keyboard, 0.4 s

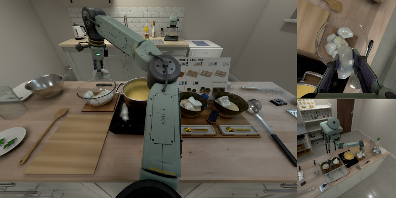R -269 271 542, -24 97 5, -35 -13 93, 33. Base. Head 0 40. Camera 458, 0 64 76, 100 0 0

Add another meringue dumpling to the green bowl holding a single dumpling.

> d90 r18 s14 k1 e12 l1 x1
